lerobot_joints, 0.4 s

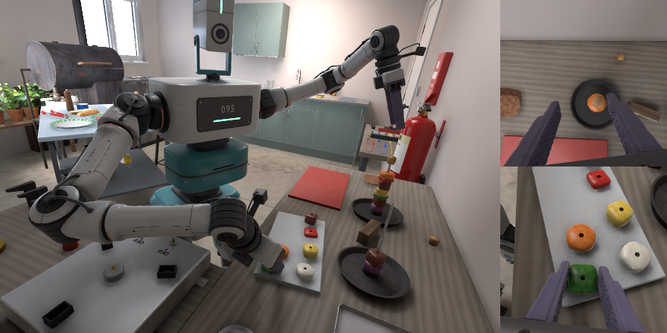R joints 55 43 -61 98 -84 73 -54, 447 -75 31, -9 61 -79, 99 14 0, 40. L joints 132 66 -99 96 90 -107 -121, 472 437 334, 32 20 -93, 54 -84 0, 65. Torso joints 372. Base. Camera 762 -461 490, -68 63 -39, 66 75 6
{"right_j1.pos": 55.2, "right_j2.pos": 42.7, "right_j3.pos": -60.7, "right_j4.pos": 97.8, "right_j5.pos": -84.1, "right_j6.pos": 73.3, "right_j7.pos": -53.8, "right_grip.pos": 31, "left_j1.pos": 131.8, "left_j2.pos": 65.8, "left_j3.pos": -98.8, "left_j4.pos": 95.8, "left_j5.pos": 89.9, "left_j6.pos": -106.7, "left_j7.pos": -121.4, "left_grip.pos": 50, "t1.pos": 371.5, "forward.pos": 0.0, "left.pos": 0.0, "turn_left.pos": 0.0}

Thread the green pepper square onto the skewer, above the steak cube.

{"right_j1.pos": 59.6, "right_j2.pos": 42.3, "right_j3.pos": -59.1, "right_j4.pos": 99.0, "right_j5.pos": -81.9, "right_j6.pos": 77.0, "right_j7.pos": -50.1, "right_grip.pos": 29, "left_j1.pos": 131.8, "left_j2.pos": 65.8, "left_j3.pos": -98.8, "left_j4.pos": 95.8, "left_j5.pos": 89.8, "left_j6.pos": -106.7, "left_j7.pos": -121.4, "left_grip.pos": 50, "t1.pos": 371.6, "forward.pos": -0.2, "left.pos": 0.0, "turn_left.pos": 0.0}
